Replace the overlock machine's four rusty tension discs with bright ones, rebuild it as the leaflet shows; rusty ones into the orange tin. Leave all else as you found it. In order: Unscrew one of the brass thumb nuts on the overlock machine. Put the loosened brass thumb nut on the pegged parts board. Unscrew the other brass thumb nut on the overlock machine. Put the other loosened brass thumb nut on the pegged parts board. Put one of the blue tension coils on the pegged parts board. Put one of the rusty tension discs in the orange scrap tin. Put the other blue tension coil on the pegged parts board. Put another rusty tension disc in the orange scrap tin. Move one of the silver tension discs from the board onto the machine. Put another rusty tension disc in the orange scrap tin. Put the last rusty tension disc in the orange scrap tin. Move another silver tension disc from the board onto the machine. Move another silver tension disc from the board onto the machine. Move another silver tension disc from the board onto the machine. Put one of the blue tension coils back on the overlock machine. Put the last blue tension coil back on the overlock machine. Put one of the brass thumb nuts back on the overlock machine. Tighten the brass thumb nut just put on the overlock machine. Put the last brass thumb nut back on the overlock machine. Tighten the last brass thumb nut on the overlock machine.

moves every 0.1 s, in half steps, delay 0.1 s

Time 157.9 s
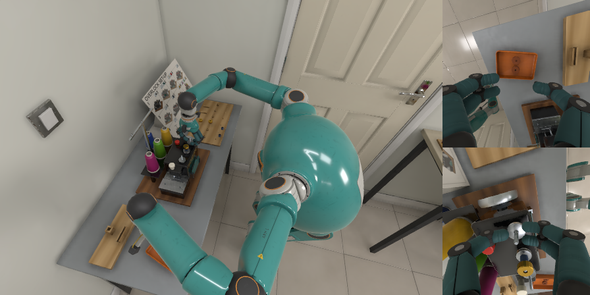C549 R471690424500600499591500458019t500480630i512516630m488516630e513642485 L457686311500600500413500549050t500534631i512467632m488467632e515624264

R500498500t500497500i500502500m500502500
R500492500t500496500i500504500m500504500
R500482500t500495500i500505500m500505500
R500468500t500498500i500505500m500505500
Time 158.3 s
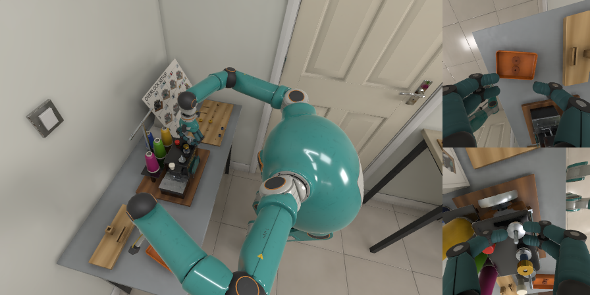C549 R471689424500600500591500458025t500477630i512519631m488519631e513641485 L457686311500600500413500549050t500534631i512467632m488467632e515624264

R500456500
R500444500e501464494
R505438504
R523456531501496498500
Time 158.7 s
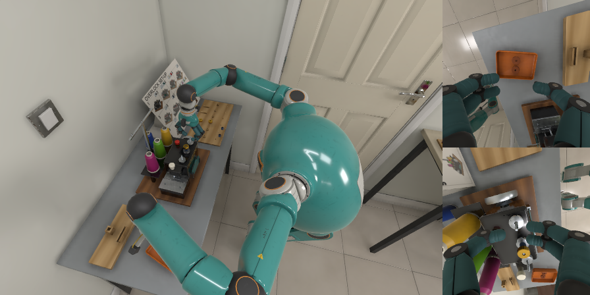C549 R471678424500600499591500458030t500476630i512523631m488523631e513634485 L457686311500600500413500549050t500534631i512467632m488467632e515624264

R545478559501494498500e542480560
R559496580500494500500e563476581
R567506588500492500500e573486584
R567520586498492499500
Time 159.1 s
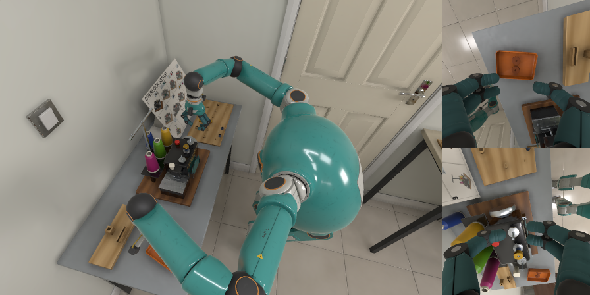C549 R481674438499600500593501462030t500476630i512523631m488523631e526630500 L457686311500600500413500549050t500534631i512467632m488467632e515624264

R563534581499492497500
R557552576501492498500
R552566567501492498500
R546580557501490498500
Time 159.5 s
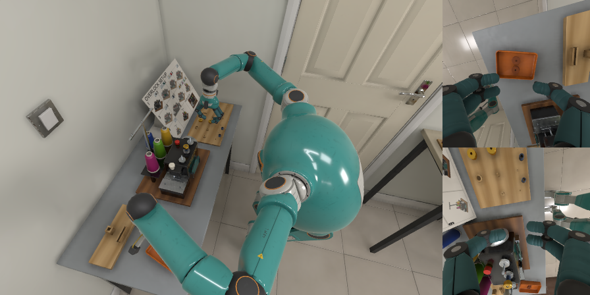C549 R494683456499600500595500468030t500476630i512523631m488523631e542635515 L457686311500600500413500549050t500534631i512467632m488467632e515624264

R539588552500490500500
R534592545500492500500
R530590539500492500500
R524574529500492500500
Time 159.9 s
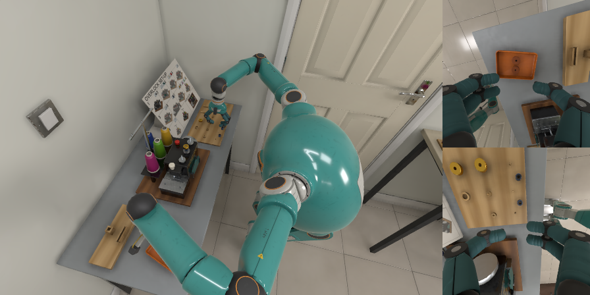C549 R502702466500600500597500475030t500476630i512523631m488523631e554642522 L457686311500600500413500549050t500534631i512467632m488467632e515624264

R515552520
R506526510500498500500
hold
hold
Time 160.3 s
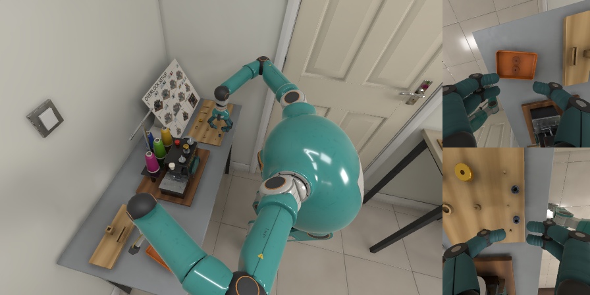C549 R505712470500600499597500478030t500476630i512523631m488523631e557644523 L457686311500600500413500549050t500534631i512467632m488467632e515624264

R500516500t500506500i500496500m500496500
R498534499i500495500m500495500
R498546499t500505499i500495500m500495500
R498550499t500501499i500499500m500499500
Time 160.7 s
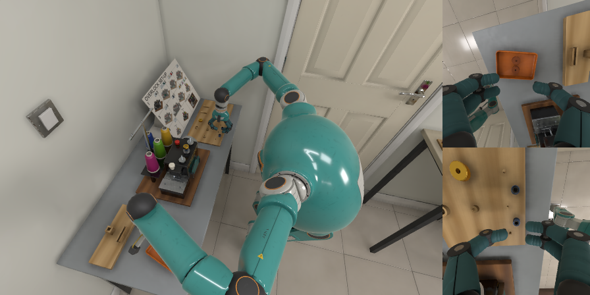C549 R505717470500600499597500478022t500481630i512520631m488519631e557648523 L457686311500600500413500549050t500534631i512467632m488467632e515624264

R500540500502498501500t500503498i500498499m500498499
R500526500t500498500i500499500m500499500
R500516500t500500499i500497499m500497499
R500508500t500499501i500500501m500500501
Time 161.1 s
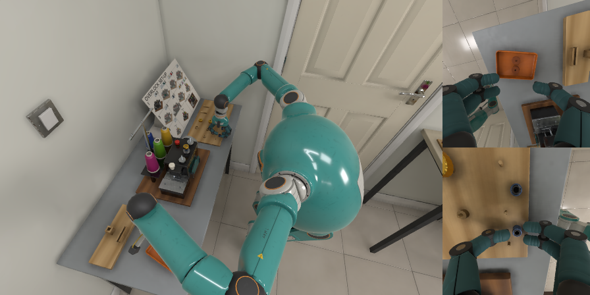C549 R504724470500600500598500479019t500481629i512518630m488517630e556651522 L457686311500600500413500549050t500534631i512467632m488467632e515624264

R500502500t500502499i500498499m500499499
Rt500501501i500500501m500500501
R500500500
hold
Rt500504500i500496500m500496500
Rt500505500i500494500m500494500
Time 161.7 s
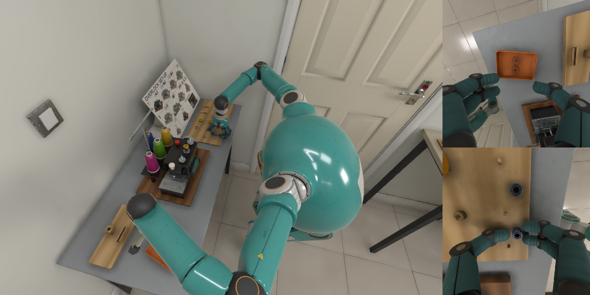C549 R504725470500600500598500478017t500482630i512517631m488516631e556651522 L457686311500600500413500549050t500534631i512467632m488467632e515624264

hold
R500502500t500504500i500494499m500494499
Ri500494499m500494499
Rt500499499i500499499m500499499
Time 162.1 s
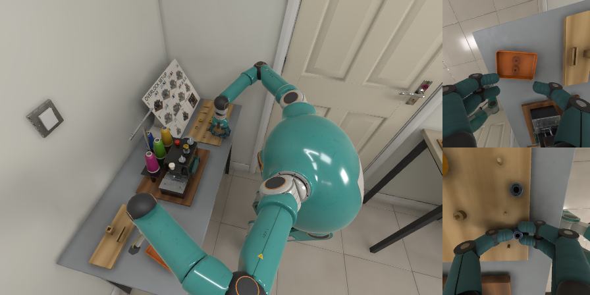C549 R504725470500600500598500478005t500487630i512510631m488510631e556651522 L457686311500600500413500549050t500534631i512467632m488467632e515624264

Rt500501498i500499499m500498499
Rt500504497i500497498m500497498
Rt500506497i500496498m500496498
R500496500m500496497
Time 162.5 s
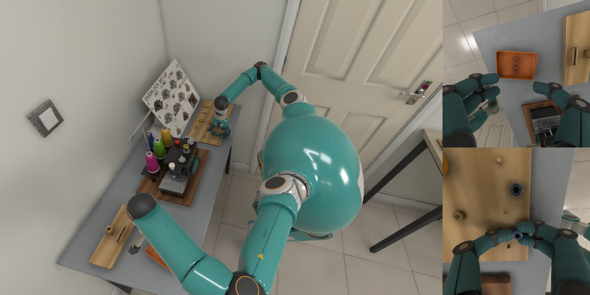C549 R504725470500600500598500478004t500488628i512509630m488510631e556651522 L457686311500600500413500549050t500534631i512467632m488467632e515624264

R498490499t500505498i500495498m500494497
R498482499
R500476500
R500470500
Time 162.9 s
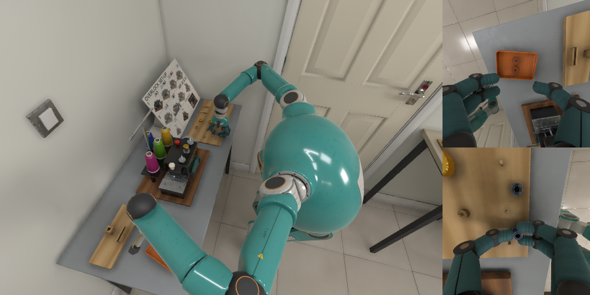C549 R504722470500600500598500478004t500488629i512509631m488509630e556650522 L457686311500600500413500549050t500534631i512467632m488467632e515624264

R500464500
R496452494
R490438484
R482426469
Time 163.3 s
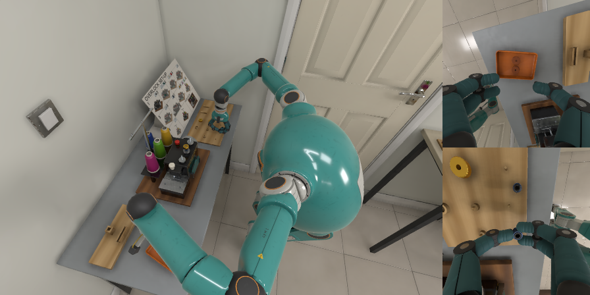C549 R503711468499600500598501479004t500488629i512509631m488509630e555646522 L457686311500600500413500549050t500534631i512467632m488467632e515624264

R474418457e454472480
R472414449e446466474
R471414446
R466420441
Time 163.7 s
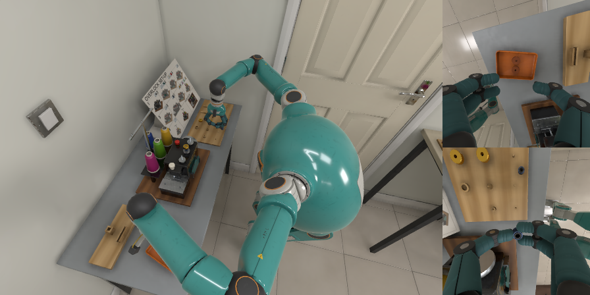C549 R498695459500600500598501479004t500488629i512509631m488509630e547641518 L457686311500600500413500549050t500534631i512467632m488467632e515624264

R463428433
R459442425
R455454418
R452464415
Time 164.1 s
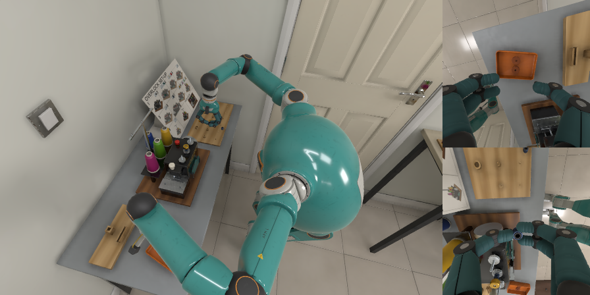C549 R489679442500600500598500479004t500488629i512509631m488509630e528635504 L457686311500600500413500549050t500534631i512467632m488467632e515624264

R450474411e434480421
R449484409
R449490409
R450496409
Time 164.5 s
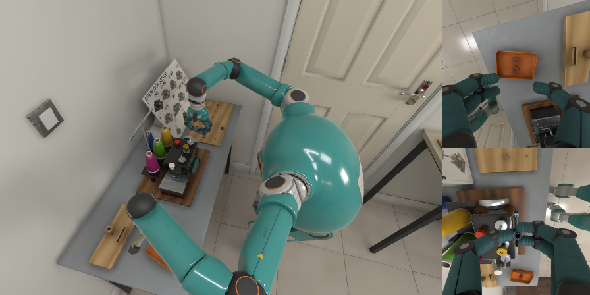C549 R478675422501600500598499479004t500488629i512509631m488509630e514632485 L457686311500600500413500549050t500534631i512467632m488467632e515624264

R449500409
R450502411e466490408
R452502415
R463500433
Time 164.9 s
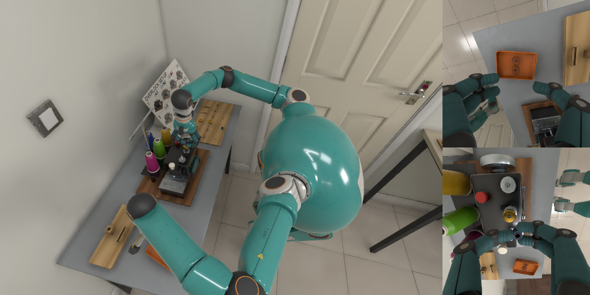C549 R467675402501600500598499479004t500488629i512509631m488509630e506631464 L457686311500600500413500549050t500534631i512467632m488467632e515624264

R475500455501500503500
R485500480
hold
R500500500
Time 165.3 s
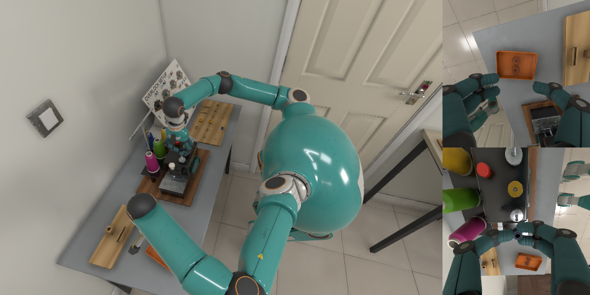C549 R464675396500600501598500479004t500488629i512509631m488509630e505630457 L457686311500600500413500549050t500534631i512467632m488467632e515624264

hold
R500502500
R502508505
R502516510
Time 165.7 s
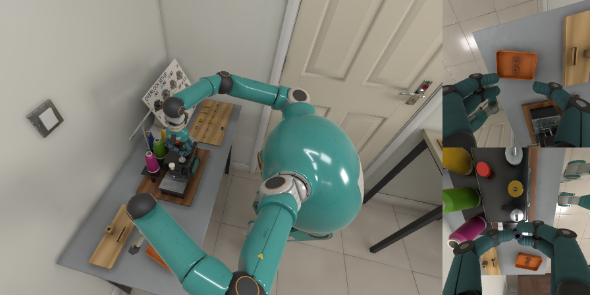C549 R464676396500600501598500479004t500488629i512509631m488509630e505631457 L457686311500600500413500549050t500534631i512467632m488467632e515624264

R503522508
R502522505
R501520503
R500518500
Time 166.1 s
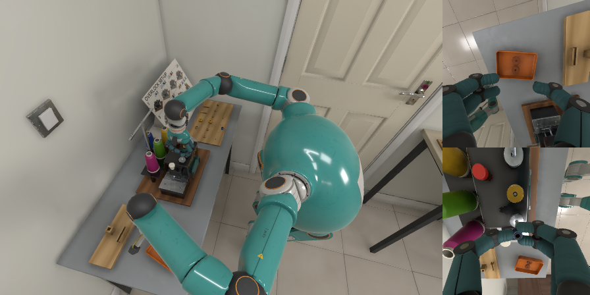C549 R465680398500600500598500479004t500488629i512509631m488509630e505634459 L457686311500600500413500549050t500534631i512467632m488467632e515624264

R500518500
R500518500
R500518500497500501500
R498520499
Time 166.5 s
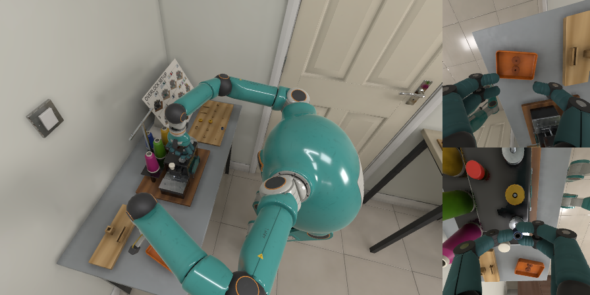C549 R465684398500600500598500479004t500488629i512509631m488509630e504636460 L457686311500600500413500549050t500534631i512467632m488467632e515624264

R500520500
R500520500
R500514500
R500510500
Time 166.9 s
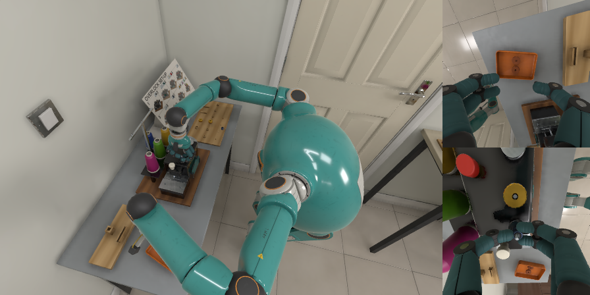C549 R464688398500600499598500479004t500488629i512508631m488509630e504638461 L457686311500600500413500549050t500534631i512467632m488467632e515624264

hold
hold
hold
Rt500503499i500498499m500497499
Rt500499500i500499500m500499500
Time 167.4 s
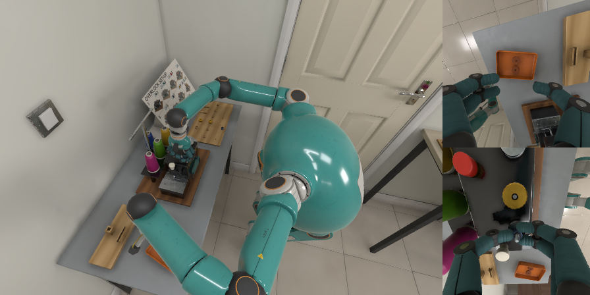C549 R464689398500600499598500479004t500488629i512508630m488509630e504639461 L457686311500600500413500549050t500534631i512467632m488467632e515624264

Rt500498500i500502500m500502500
R500500500t500497500i500503500m500503500
R500492500t500497500i500504500m500504500
R500482500t500495500i500508500m500507500
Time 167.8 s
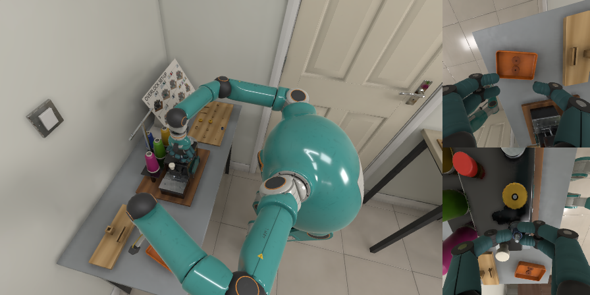C549 R464689398500600499598500479009t500485629i512511631m488511631e504639461 L457686311500600500413500549050t500534631i512467632m488467632e515624264

R500468500t500497500i500506500m500505500
R500454500t500499500e504468497
R500442500
R502440505
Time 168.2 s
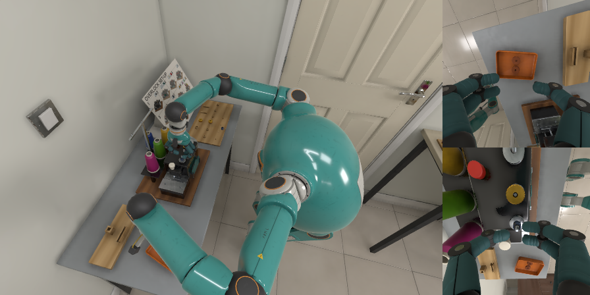C549 R464679398500600499598500479018t500482629i512517631m488517631e505633460 L457686311500600500413500549050t500534631i512467632m488467632e515624264

R517456533
R535478566
R546494589
R550504595e538502601
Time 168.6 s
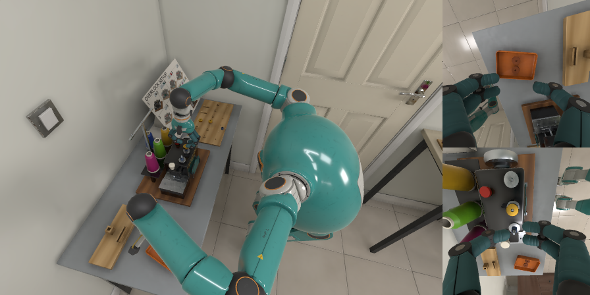C549 R469673407499600499598501479018t500482629i512517631m488517631e507630467 L457686311500600500413500549050t500534631i512467632m488467632e515624264

R550508595
R551506598
R550508599
R551510598
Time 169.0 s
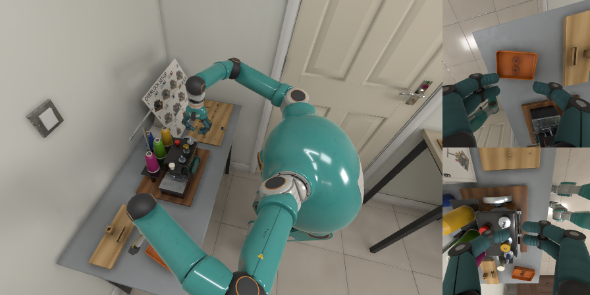C549 R481674432498600499598501479018t500482629i512517631m488517631e520632494 L457686311500600500413500549050t500534631i512467632m488467632e515624264

R550518595
R549524592499500497500e577510575
R547536591e584506569
R546544589
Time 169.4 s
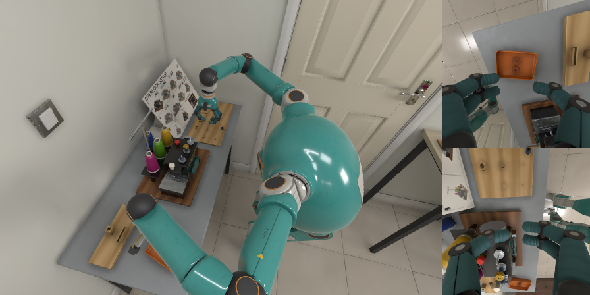C549 R492680452499600499598501479018t500482629i512517631m488517631e537635511 L457686311500600500413500549050t500534631i512467632m488467632e515624264

R543554585
R541562580
R538570574
R536576568
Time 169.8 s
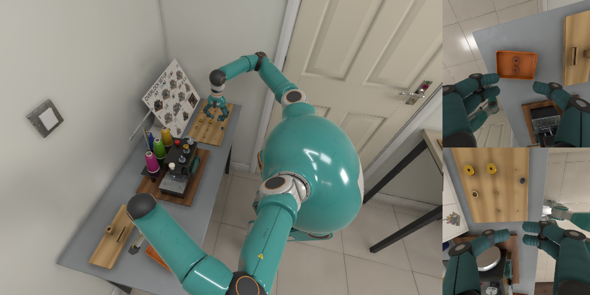C549 R501693470499600499598500479018t500482629i512517631m488517631e556638522 L457686311500600500413500549050t500534631i512467632m488467632e515624264

R533580565
R529578559
R523564544
R517544530
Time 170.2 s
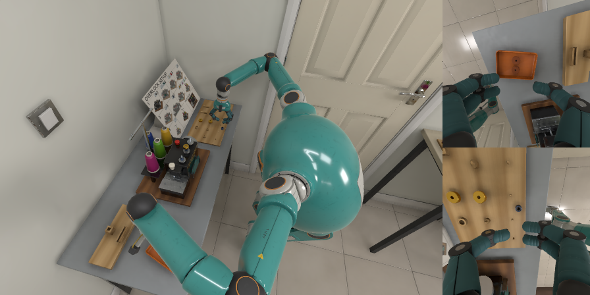C549 R507708482500600499598500479018t500482629i512517631m488517631e566640525 L457686311500600500413500549050t500534631i512467632m488467632e515624264

R508522515
hold
hold
hold
R499514502
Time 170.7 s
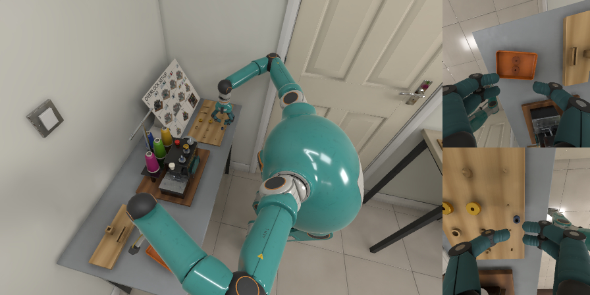C549 R508712484500600499598500478018t500482629i512517631m488517631e570641526 L457686311500600500413500549050t500534631i512467632m488467632e515624264

R499532502500502500500
R501546503
R499548502502502501500e491512500
R500538500503500499500e491510500
